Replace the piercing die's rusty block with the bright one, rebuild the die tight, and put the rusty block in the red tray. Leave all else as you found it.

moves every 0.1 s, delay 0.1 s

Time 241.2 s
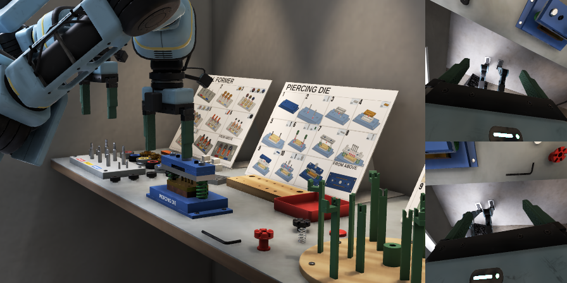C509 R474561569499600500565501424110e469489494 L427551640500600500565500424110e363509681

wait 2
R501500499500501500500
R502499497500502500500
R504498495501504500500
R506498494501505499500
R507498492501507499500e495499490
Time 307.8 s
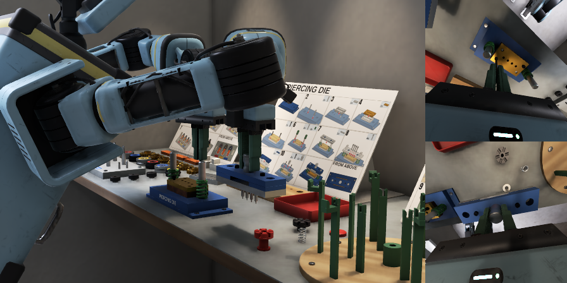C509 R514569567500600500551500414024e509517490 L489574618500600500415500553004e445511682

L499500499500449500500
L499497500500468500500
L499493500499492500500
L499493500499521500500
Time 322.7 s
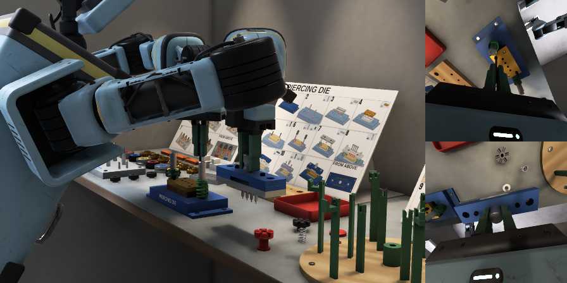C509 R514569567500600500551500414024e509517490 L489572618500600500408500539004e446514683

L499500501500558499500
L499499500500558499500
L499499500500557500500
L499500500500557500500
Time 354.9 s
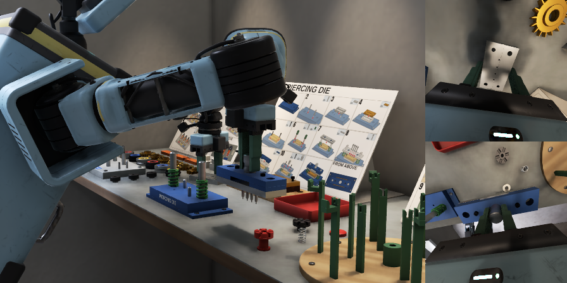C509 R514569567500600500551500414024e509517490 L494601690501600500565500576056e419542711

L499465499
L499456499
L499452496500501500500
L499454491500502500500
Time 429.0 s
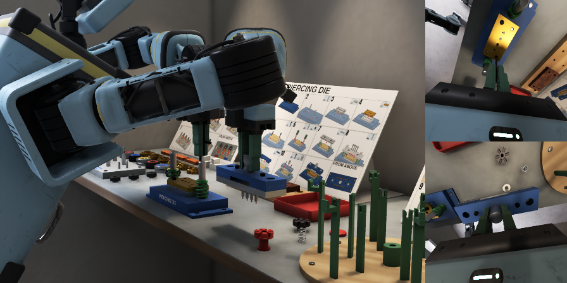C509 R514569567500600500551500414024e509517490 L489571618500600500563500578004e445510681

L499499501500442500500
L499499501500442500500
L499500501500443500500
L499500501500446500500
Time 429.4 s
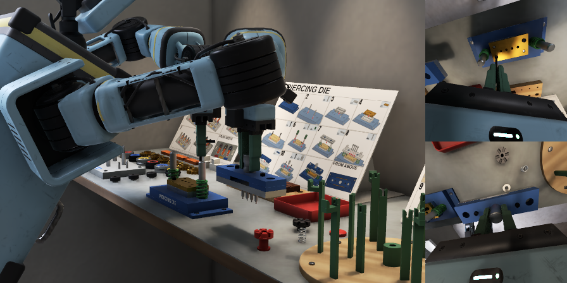C509 R514569567500600500551500414024e509517490 L489572618500600500483500598004e444504680

L499503500500466500500
L499505500500488500500
L499504500500498500500
L499502500
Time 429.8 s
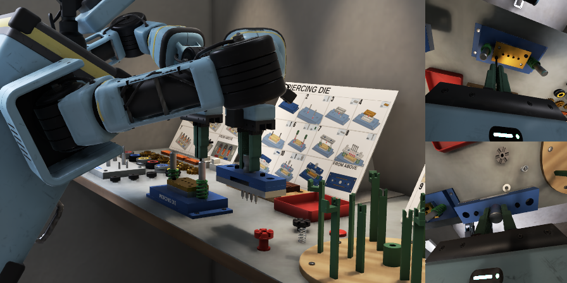C509 R514569567500600500551500414024e509517490 L489573618500600500445500583004e443501679

hold
hold
L499501500500524500500e501503501
L499501499500548500500
L499501499500557500500
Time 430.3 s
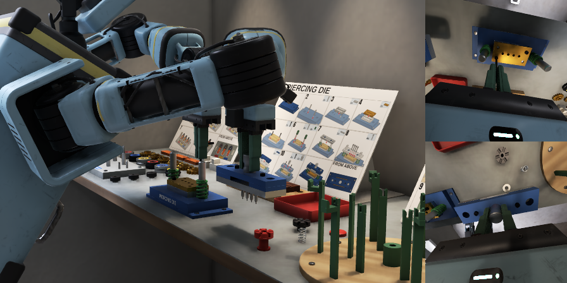C509 R514569567500600500551500414024e509517490 L489573618500600500465500594004e443502679

L499501499499558500500
L499501499499558500500e503513505
L499501499499559500500
L499501499500559500500
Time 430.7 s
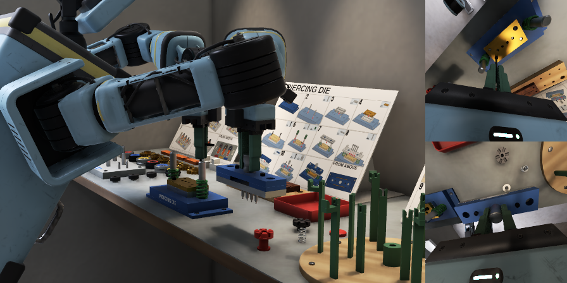C509 R514569567500600500551500414024e509517490 L489573618500600500547500588004e445508681

L499501500500559500500
L498501500499558500500e502512504
L498501500499558500500
L498501500500559499500
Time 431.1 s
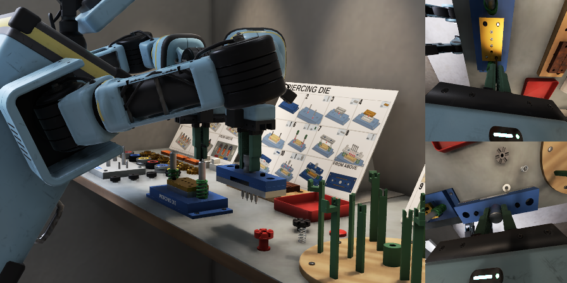C509 R514569567500600500551500414024e509517490 L489573618500600500598500522004e446513682

L498501500500559500500e501509503
L499501501500559500500
L499501501500558500500
L499500501500558500500
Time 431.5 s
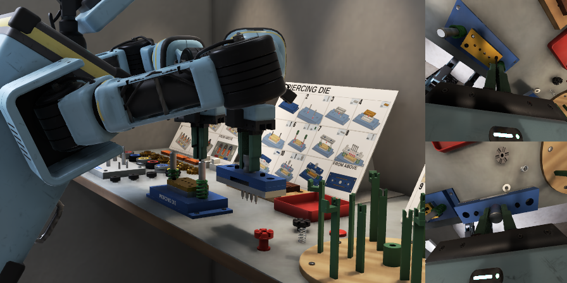C509 R514569567500600500551500414024e509517490 L488573618500600500580500440004e447517683

L499500501500558500500e501509502
L499500501500558500500
L499500501500558500500
L499500501500558500500e500506502
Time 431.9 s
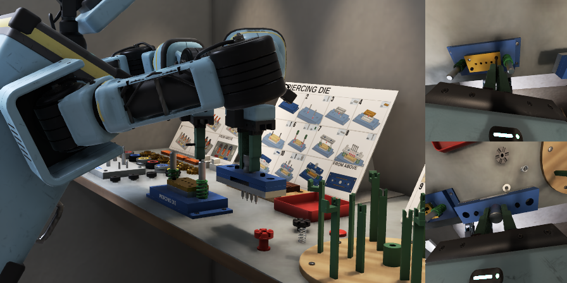C509 R514569567500600500551500414024e509517490 L488573618500600500507500400004e447521684

L499500501500554499500
L499497501500534499500
L499494501500509500500
L499495500500478500500
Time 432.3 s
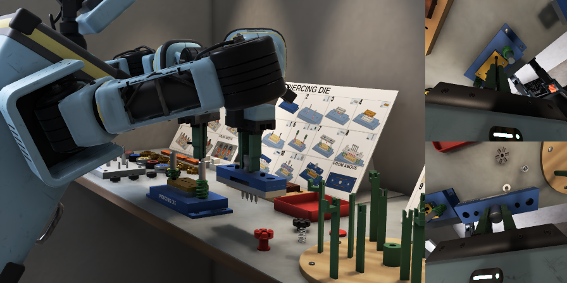C509 R514569567500600500551500414024e509517490 L488573618500600500448500415004e447524684

L499498499500454500500e498491500
L499499499500444500500
L499499499500443500500
L499500499500443500500
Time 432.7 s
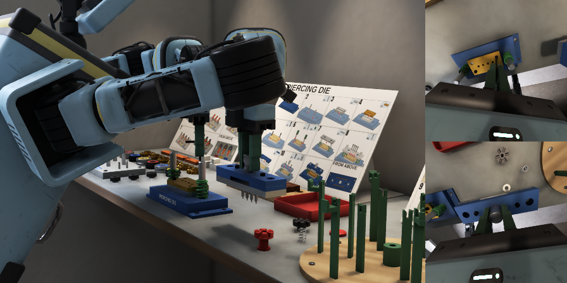C509 R514569567500600500551500414024e509517490 L488572618500600500511500401004e447520684

L499499499499443500500e498490499
L500499499499442500500
L500499499500442500500
L500500499500442500500e498490498
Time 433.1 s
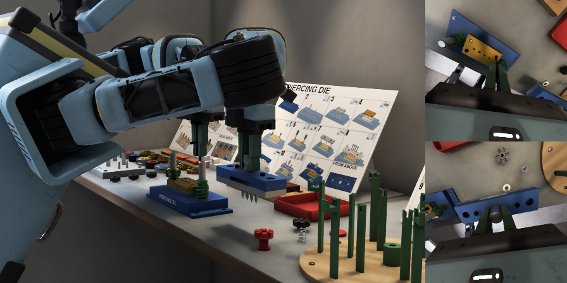C509 R514569567500600500551500414024e509517490 L488572618500600500582500443004e446517683

L500500500500442500500
L500499500500443500500
L500499500500443500500e497487497
L500499500500442500500
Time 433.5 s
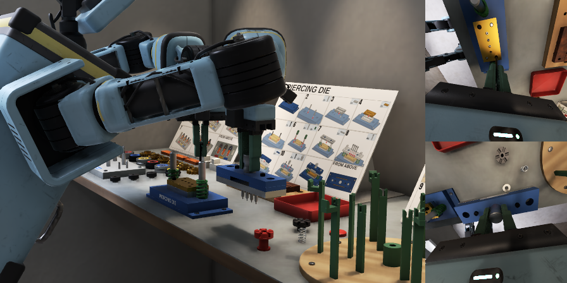C509 R514569567500600500551500414024e509517490 L489572618500600500597500524004e446513682

L500499500500442500500
L499500500500442500500
L499500501500442500500e496486496
L499499501500442500500
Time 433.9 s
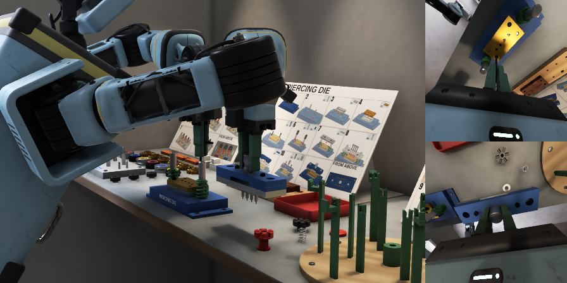C509 R514569567500600500551500414024e509517490 L489572618500600500545500589004e445508681

L500499501500443500500
L499499501500443500500
L499500501500446500500e495484494
L499503501500466500500
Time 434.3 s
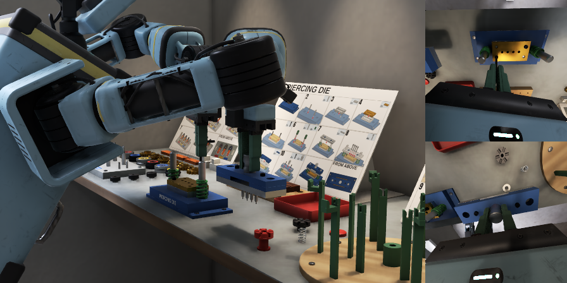C509 R514569567500600500551500414024e509517490 L489572618500600500463500593004e443502679

L499506500500487500500
hold
hold
hold
L499501499500524500500
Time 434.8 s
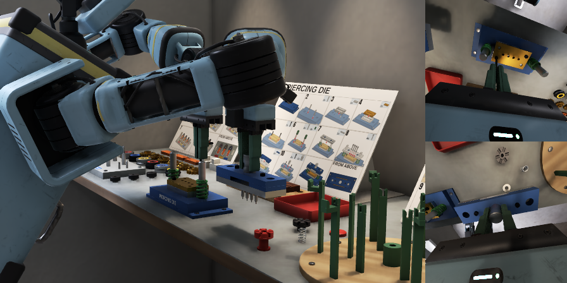C509 R514569567500600500551500414024e509517490 L489573618500600500444500583004e442500678

L499501499500548500500
L499501499499558500500
L499501499499558500500e503513506
L499501499499558500500
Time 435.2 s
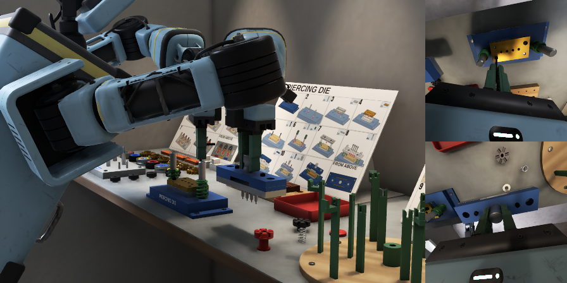C509 R514569567500600500551500414024e509517490 L489573618500600500496500600004e444504679

L499501499499558500500
L499501499499558500500
L499501499499559499500e502511504
L498501500499559499500
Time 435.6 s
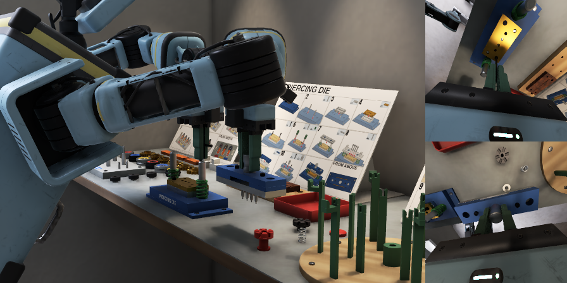C509 R514569567500600500551500414024e509517490 L489573618500600500573500569004e445510681

L498501500499558500500
L498501500500558500500
L498501500500559500500
L498501500500559500500e501509503
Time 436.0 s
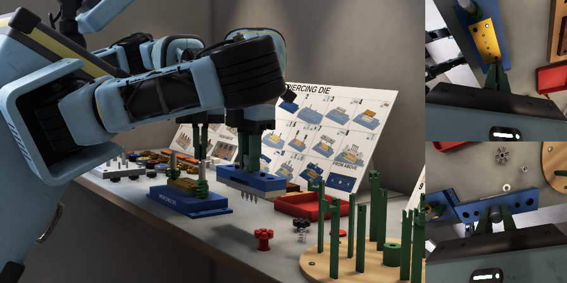C509 R514569567500600500551500414024e509517490 L489573618500600500600500490004e446515683

L499501501500558500500
L499501501500558500500
L499501501499559500500
L499501501499559500500e500508503
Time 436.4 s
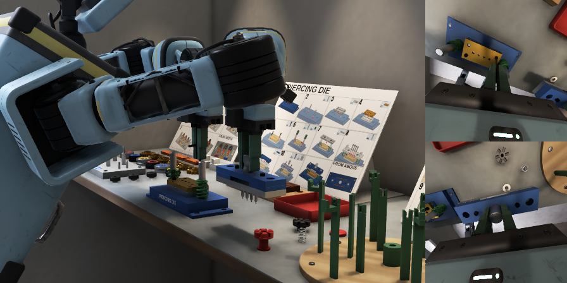C509 R514569567500600500551500414024e509517490 L488573618500600500558500418004e447519683

L499501501500558500500
L499501501500558499500
L499500501500554499500
L499497501500534500500
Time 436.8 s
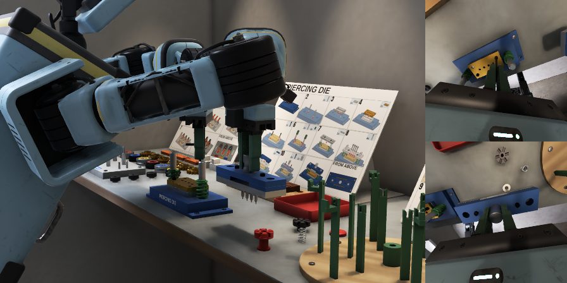C509 R514569567500600500551500414024e509517490 L488573618500600500475500403004e447522684

L499494500500509500500
L499495500500478500500e498491500
L499498500500453500500
L499499499500442500500
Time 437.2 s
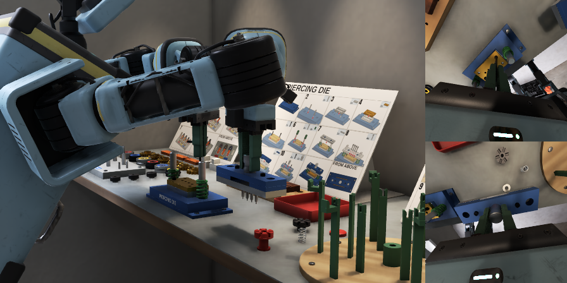C509 R514569567500600500551500414024e509517490 L488572618500600500460500408004e447522684

L499499499500441500500
L499499499500441500500e499489497
L499499499500440500500
L500499499499440500500
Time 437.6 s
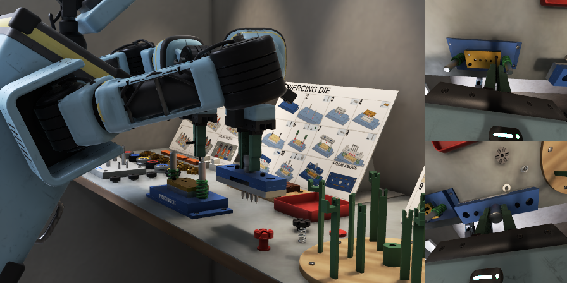C509 R514569567500600500551500414024e509517490 L488572618500600500545500410004e447518683

L500500500499440500500e498490498
L500500500500440500500
L500499500500440500500
L500499500500440500500e498489497
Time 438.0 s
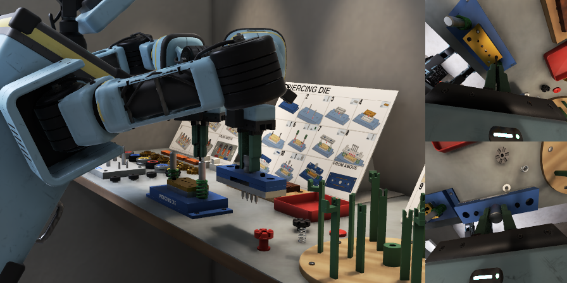C509 R514569567500600500551500414024e509517490 L489572618500600500598500478004e446514683

L500499500500441500500
L500500500500440500500e497486496
L500499500500440500500
L499499500500440500500
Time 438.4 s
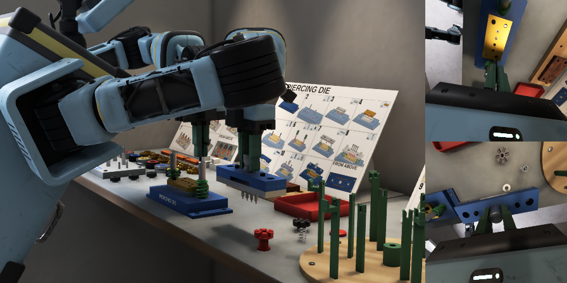C509 R514569567500600500551500414024e509517490 L489572618500600500578500562004e445509681

L499500501500440500500e496486495
L499499501500440500500
L499499501500441500500
L499499501500441500500e495483493
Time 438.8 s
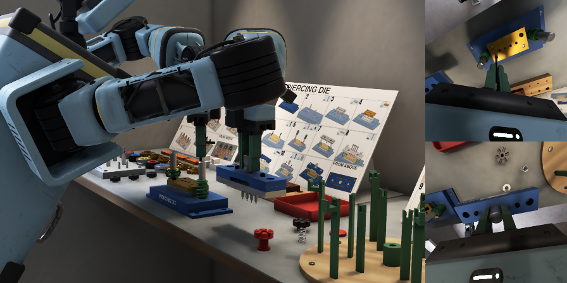C509 R514569567500600500551500414024e509517490 L489572618500600500501500600004e443503679

L499500501500440500500
L498499500500440500500
L498500500500440501500
L498499501500440501500e494482488
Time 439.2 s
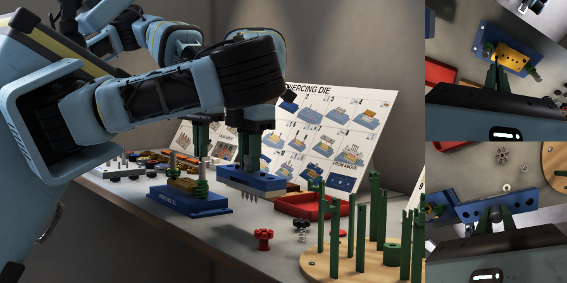C509 R514569567500600500551500414024e509517490 L489572618500600500423500564004e441496676

L499500500500444500500
L499502500500465500500
L499506500e502503501
L499504500500498500500e503506504
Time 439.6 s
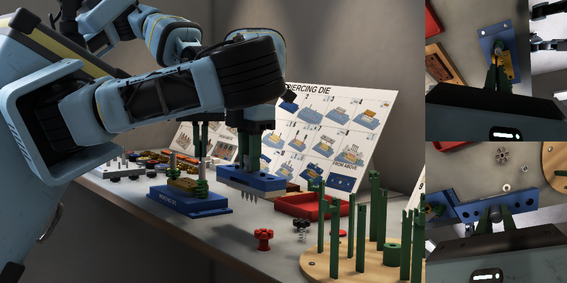C509 R514569567500600500551500414024e509517490 L489572618500600500400500495004e439490672

hold
hold
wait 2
L499500501
L499495501e500504505
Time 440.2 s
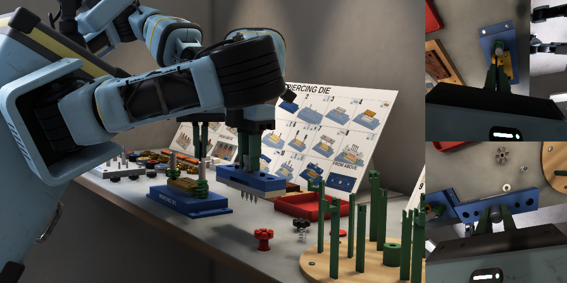C509 R514569567500600500551500414024e509517490 L489572618500600500400500493004e440491672

L499490500e499505507
L499487500e499503506
L499488500
L499491500
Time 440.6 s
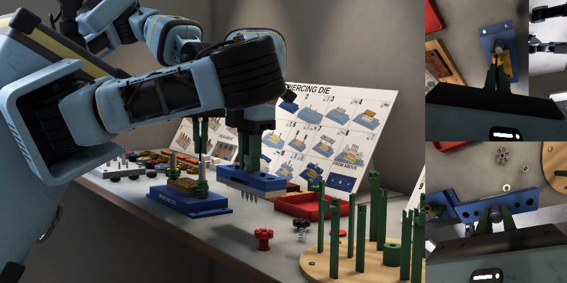C509 R514569567500600500551500414024e509517490 L489569618500600500400500493004e439492675

hold
hold
hold
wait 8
L499502500500499499500
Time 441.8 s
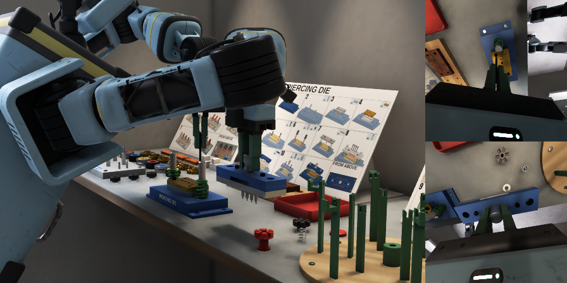C509 R514569567500600500551500414024e509517490 L489567618500600500400500494004e439492675

L499506500500498499500
L499508500500498500500
L500508500500498500500
L500507501
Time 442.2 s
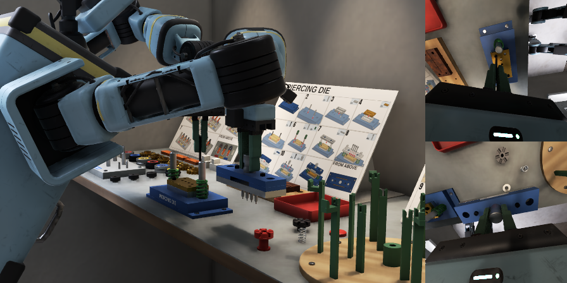C509 R514569567500600500551500414024e509517490 L489570618500600500400500491004e440492675

L499505501
L499504500
L499504500
L499504500
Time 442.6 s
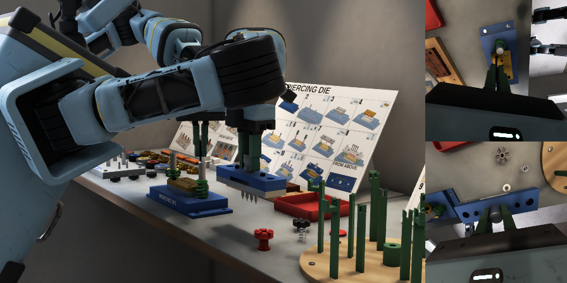C509 R514569567500600500551500414024e509517490 L489572619500600500400500490004e440493675

L499503500500502500500
L499502499500512500500
L499501500500522500500
L499500500500527500500
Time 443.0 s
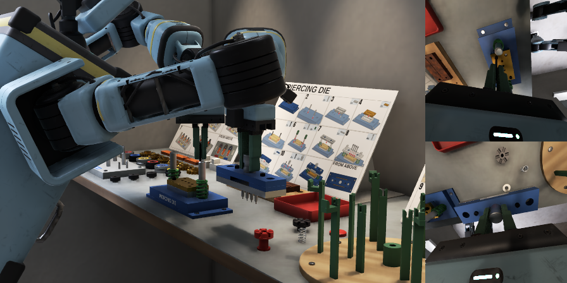C509 R514569567500600500551500414024e509517490 L489573619500600500400500502004e441494675

L500500500499528500500
L500500500499528500500
L499500500500528500500
L499500500500528499500
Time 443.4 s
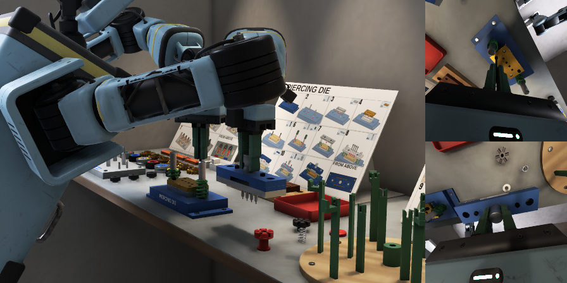C509 R514569567500600500551500414024e509517490 L489573619500600500409500542004e442498677

L499500500500526499500
L499500500500516500500
hold
hold
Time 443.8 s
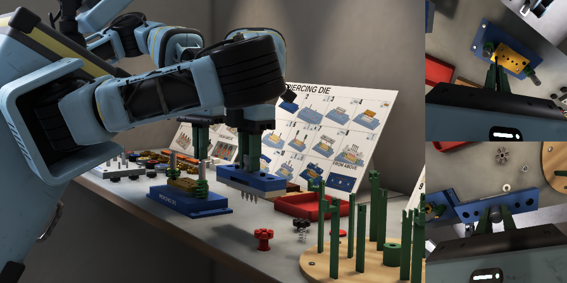C509 R514569567500600500551500414024e509517490 L489573618500600500426500568004e443501679

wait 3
L499501500
hold
hold
L499501500500523500500
L499501500500547500500e503511504
L499501500500556500500
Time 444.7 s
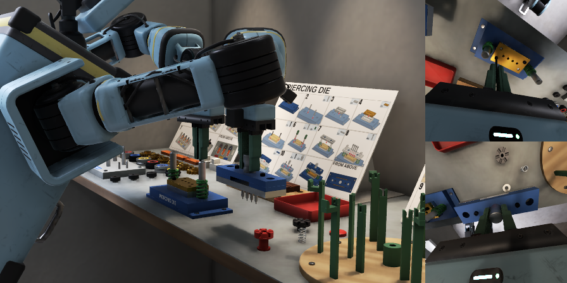C509 R514569567500600500551500414024e509517490 L489573618500600500435500576004e443502679

L499501500500557500500
L499501500500557500500
L499501500500557500500e503511503
L499501500500557500500
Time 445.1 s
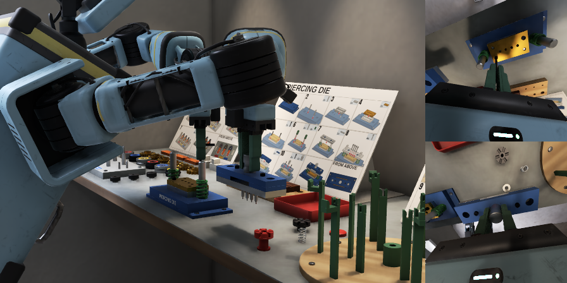C509 R514569567500600500551500414024e509517490 L489573618501600500513500599004e445508681

L498501500500555500500
L498501500500545500500
L499501500500534500500
L499501501501529500500
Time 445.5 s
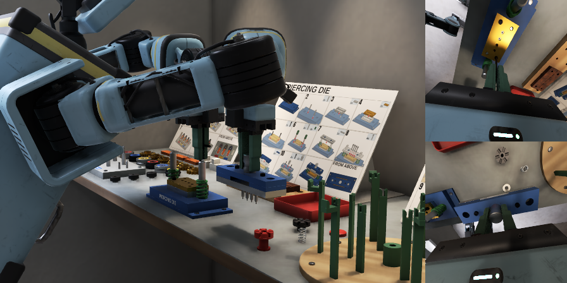C509 R514569567500600500551500414024e509517490 L489573618501600499578500563004e446513683

L499501501501528500500e501503500
L499501501500527500500
L499501501500527500500
L499501501501528500500
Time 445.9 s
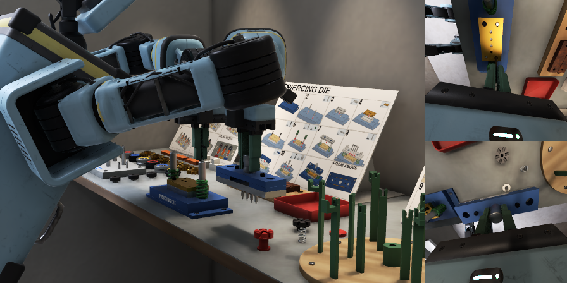C509 R514569567500600500551500414024e509517490 L489573618500600499596500526004e446515683

L499501501501528500500
L499501501501527500500
L499501501500527500500e500502501
L499501501500528500500
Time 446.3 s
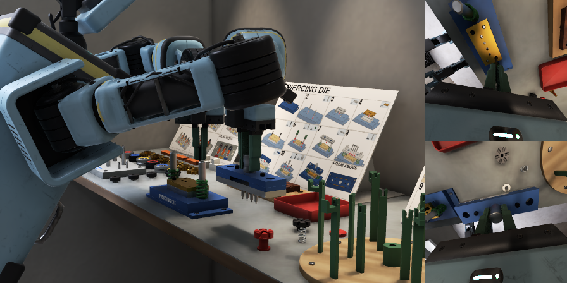C509 R514569567500600500551500414024e509517490 L489573618500600500599500486004e447517683

L499501501501528500500
L499501501501528499500
L499501501500527499500
L499501501500521500500
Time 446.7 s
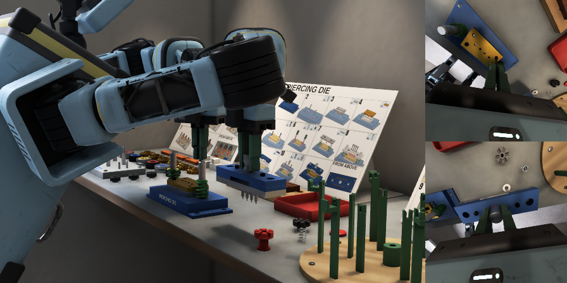C509 R514569567500600500551500414024e509517490 L488573618500600500586500449004e447518683

L499501501500514500500
L499500500500497500500
hold
hold
